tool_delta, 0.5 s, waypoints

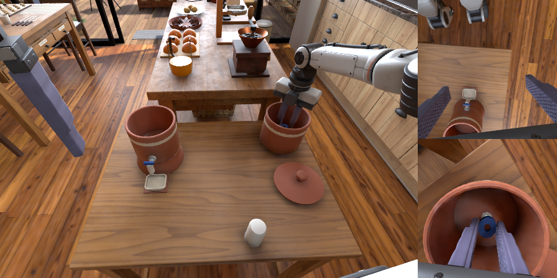R 273 507 537, 1 100 0, 76 -1 -65, 29. L -239 197 156, 0 100 0, -97 0 -26, 128. Base. Head -15 47. Camera 589, 0 73 68, 100 0 0

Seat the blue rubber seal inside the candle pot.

R499499518500500500471 L500500500 B500500500 E500500
